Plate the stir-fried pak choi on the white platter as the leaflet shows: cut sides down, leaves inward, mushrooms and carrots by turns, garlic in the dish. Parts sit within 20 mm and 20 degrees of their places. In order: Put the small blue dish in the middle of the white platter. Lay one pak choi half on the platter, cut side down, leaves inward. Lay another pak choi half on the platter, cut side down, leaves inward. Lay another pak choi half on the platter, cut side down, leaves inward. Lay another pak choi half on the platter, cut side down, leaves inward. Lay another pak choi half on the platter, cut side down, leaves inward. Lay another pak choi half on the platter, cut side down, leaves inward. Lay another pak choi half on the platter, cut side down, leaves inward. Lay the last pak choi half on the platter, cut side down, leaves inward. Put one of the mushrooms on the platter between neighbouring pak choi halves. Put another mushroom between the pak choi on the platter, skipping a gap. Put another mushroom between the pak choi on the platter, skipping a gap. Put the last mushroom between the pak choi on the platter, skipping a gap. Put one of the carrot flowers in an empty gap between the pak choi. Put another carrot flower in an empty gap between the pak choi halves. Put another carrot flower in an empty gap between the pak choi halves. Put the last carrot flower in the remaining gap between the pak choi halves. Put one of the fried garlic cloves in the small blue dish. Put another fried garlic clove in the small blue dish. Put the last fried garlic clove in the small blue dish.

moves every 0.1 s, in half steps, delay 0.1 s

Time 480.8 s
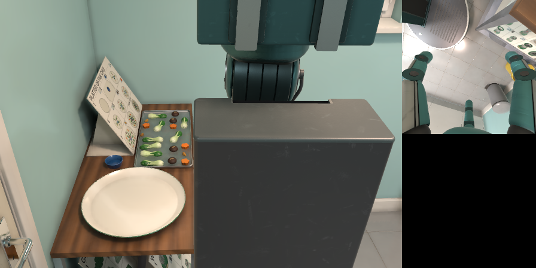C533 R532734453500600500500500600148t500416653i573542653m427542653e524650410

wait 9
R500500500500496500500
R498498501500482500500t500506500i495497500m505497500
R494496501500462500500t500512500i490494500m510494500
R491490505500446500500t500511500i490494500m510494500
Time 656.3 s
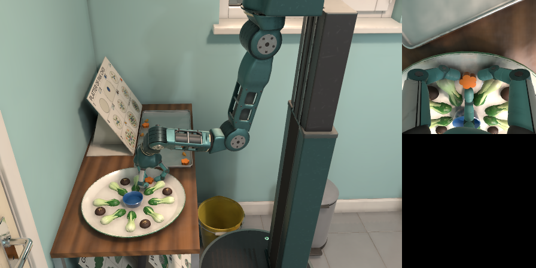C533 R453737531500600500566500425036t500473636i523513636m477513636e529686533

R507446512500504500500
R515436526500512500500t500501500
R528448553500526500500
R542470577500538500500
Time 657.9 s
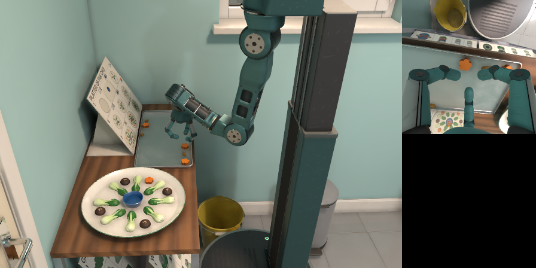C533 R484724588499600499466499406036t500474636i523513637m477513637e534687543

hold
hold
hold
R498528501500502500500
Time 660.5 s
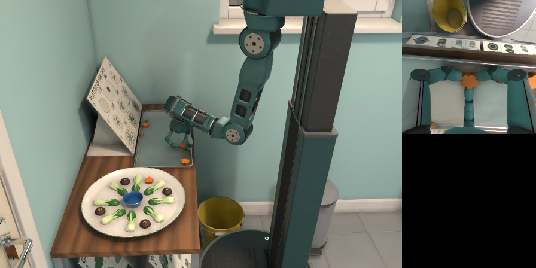C533 R482738590500600500461500408028t500477636i520511636m481511636e533687543

R500484500
R500466500
R500450500
R498438501
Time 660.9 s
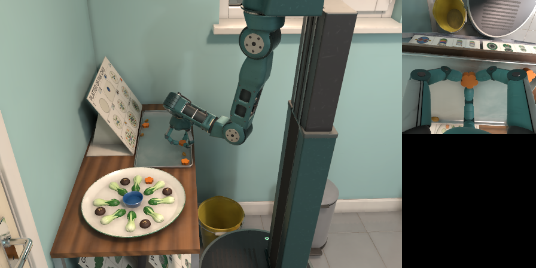C533 R482733590500600500461500408028t500477636i520511636m481511636e533687543

R500438500
R500460500
hold
hold
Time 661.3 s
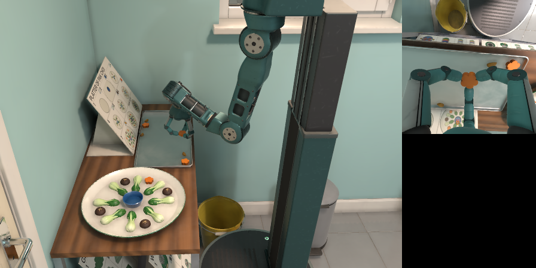C533 R482723590499600500461500408028t500477636i520511636m481511636e531686545

hold
R490500474499484498500
R476500445499468498500
R465500423500454500500
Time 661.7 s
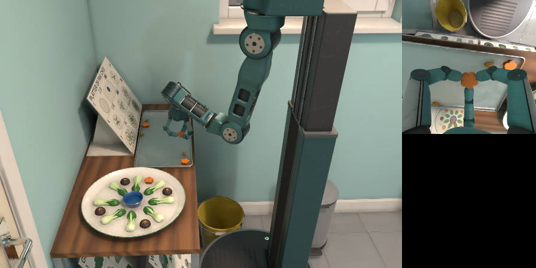C533 R480723586500600500468500405028t500477636i520511636m481511636e531687544

R459500408500444500500
R458500402500440500500
R458500402498438501500
R459500404498438501500
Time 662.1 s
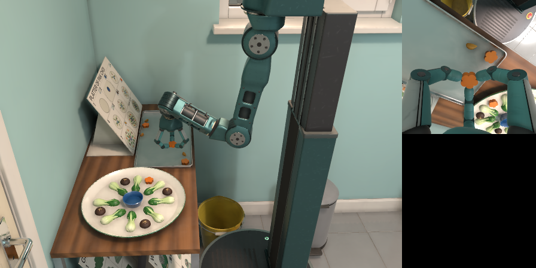C533 R472723567501600501509501400028t500477636i520511636m481511636e534687539

R458500402498440501500
R457500400498442501500
R456500403498442501500
R456500403498442501500
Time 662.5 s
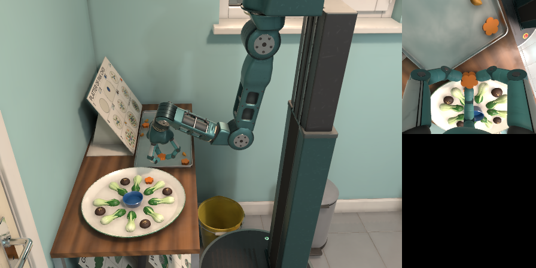C533 R463722545501600501552501414028t500477636i520511636m481511636e534687536

R458500402497444502500
R456500403497446502500
R456500403498448501500
R455500401498452501500
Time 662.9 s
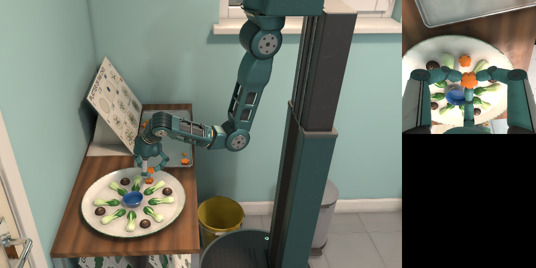C533 R454723524500600501582501443028t500477636i520511636m481511636e529686533

R455500401497452499500
R456500403497454499500
R456500403498456501500
R458498402498458501500
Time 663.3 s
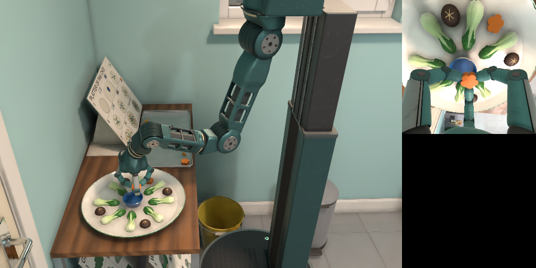C533 R445723503500600501597500475028t500477636i520511636m481511636e520684526

R457500405498460501500
R458514406498462501500
R463530415498466501500
R475546443498478501500
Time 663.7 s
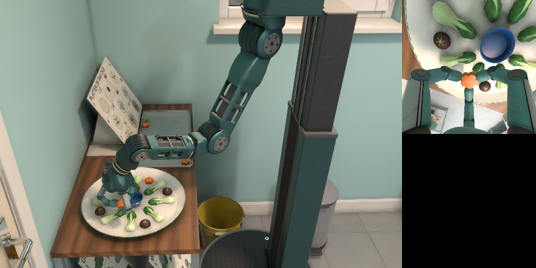C533 R436725482500600501600499504028t500477636i520511636m481511636e510678517

R486556476498490501500
R496548493
R500532500
R499518503
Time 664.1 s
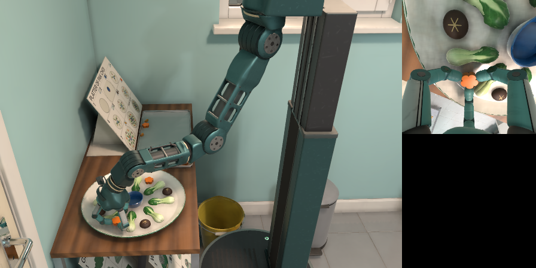C533 R434735476501600501599499512028t500477636i520511636m481511636e507675513

R499512503i498500499
Ri499500500
Rt500499500i501500500m499500500
Rt500498500i501501500m499501500
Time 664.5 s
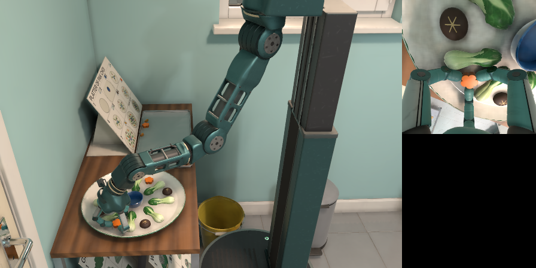C533 R434737476500600500599500512029t500477636i520512636m481511636e507675513

Rt500497500i502501500m498501500
R500500500i502501500m498501500
Rm497502500
hold
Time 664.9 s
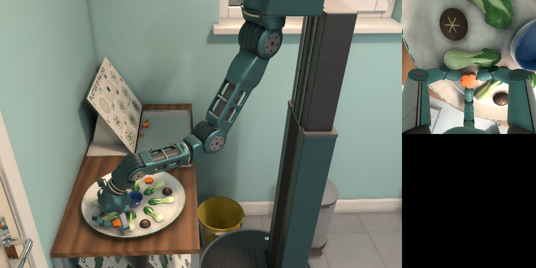C533 R434737477500600500599500512033t500474636i522513636m479512636e507675514

Rt500499501
hold
Ri501500500
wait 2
R500482500
R502462503
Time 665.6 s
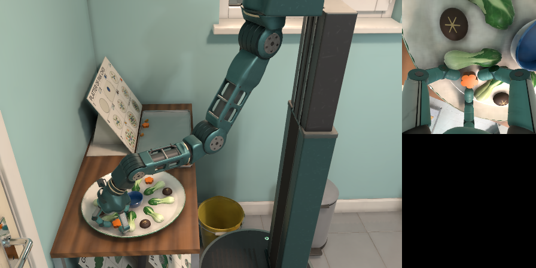C533 R434737477500600500599500512037t500473637i523513636m477513636e507675514

R513442518500508500500
R524432539500516500500t500501500
R539450565500528500500
R554478587500538500500
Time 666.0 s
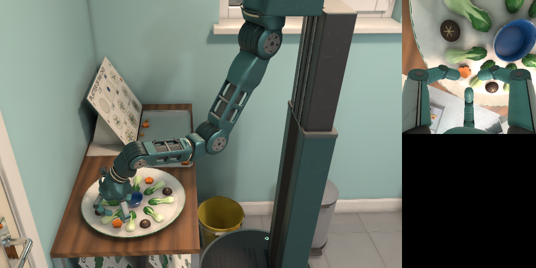C533 R436726480499600500600501506037t500473637i523513636m477513636e510678516

R563494598501544497500
R561498599501546497500
R560500597502548499500
R561502599502550499500
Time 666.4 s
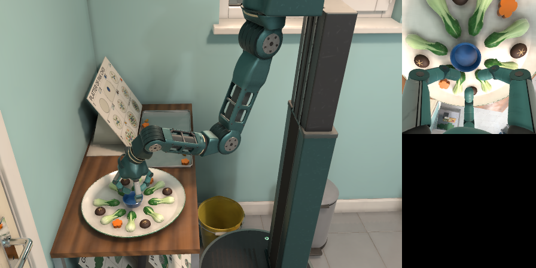C533 R448722500499600499597500476036t500474637i523513636m477513636e521684525

R561502599502552499500
R561502599502554499500
R561502599501558497500
R561502599501560497500
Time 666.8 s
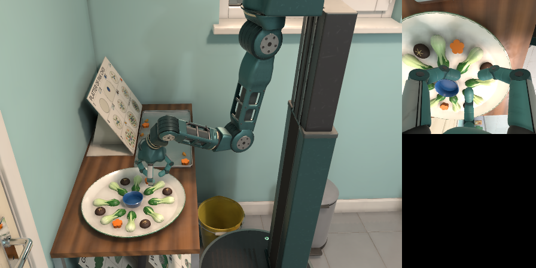C533 R461722521499600500581501441036t500474637i523513636m477513636e534687533

R561502599502562499500
R561504599502566499500
R561506599502570499500
R559508595503572498500
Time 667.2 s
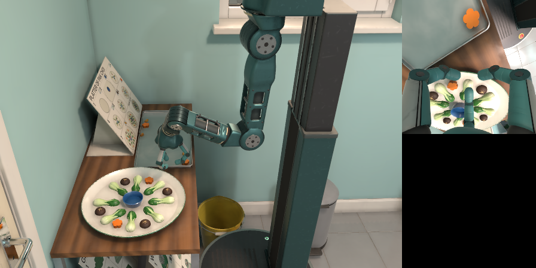C533 R474723542499600499546500411036t500474637i523513636m477513636e543688537

R552508583503564498500
R539508565502550499500
R523506537502528499500
R507504512502510499500
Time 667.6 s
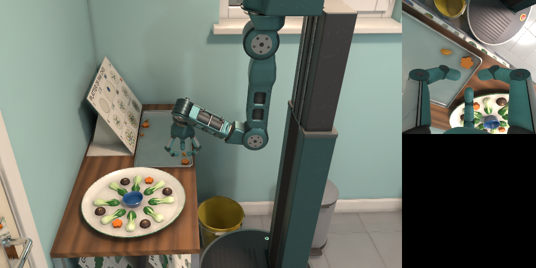C533 R485724560499600500502500400036t500474637i523513636m477513636e547688537

hold
hold
R499524503501502497500
R501546506499504498500
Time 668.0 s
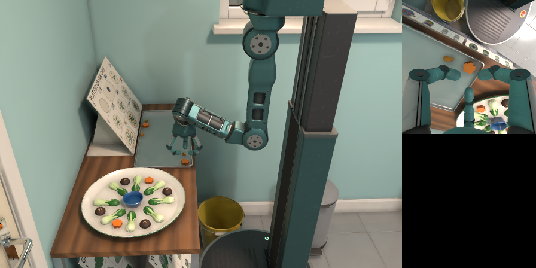C533 R485725562500600500498500400036t500474637i523513636m477513636e547688537

R500546504500504500500
R500536500
R500524500
R500516500
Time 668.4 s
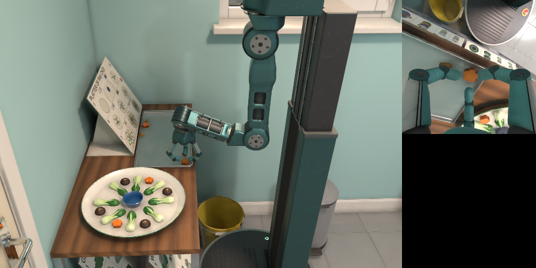C533 R485734562501600500495500400036t500474637i523513636m477513636e549688537

R492510502
R486506503
R482506505
R481506506
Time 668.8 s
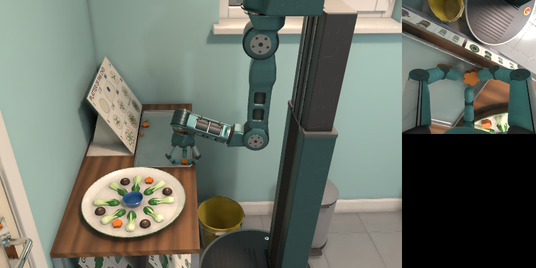C533 R484736563500600500495500400036t500474637i523513636m477513636e548688537

R481508506
R482512505
R490510503
R498506501t500498500
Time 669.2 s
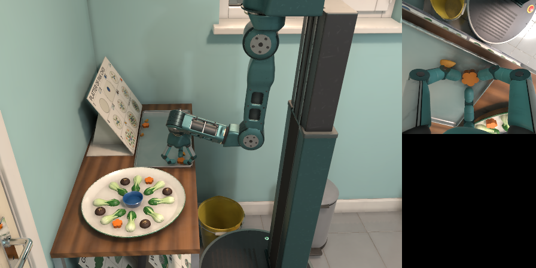C533 R480737564500600501495501400036t500475636i523513636m477513636e544688537

Rt500499500
Rm500500501
Rt500505500i496498500m504498500
hold
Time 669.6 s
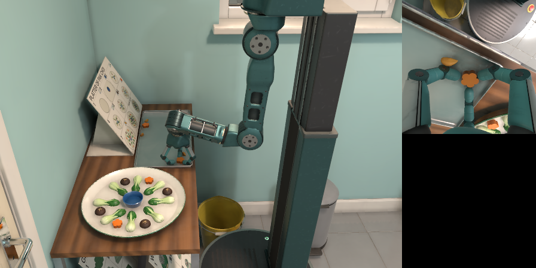C533 R480738564500600500495500400036t500473636i523513636m477513636e543688537

Ri496498500m504498500
Rt500498500i501500500m504498500
Rm504498500
Rm504498500
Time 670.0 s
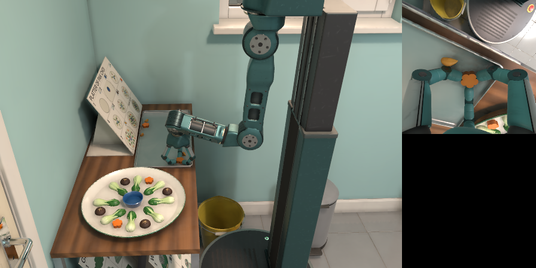C533 R480738564500600500495500400029t500477636i521512636m482511636e544688537

Rm504498500
Rt500502499i498499499m501499499
hold
Rt500503500i497498499
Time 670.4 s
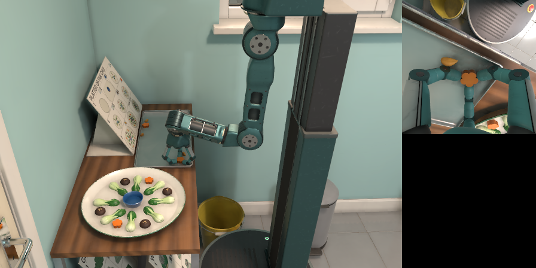C533 R480738564500600500495500400028t500475636i522512636m485509636e544688537

R498496501t500502500
R498490501m501499500
R500476500
R500458500
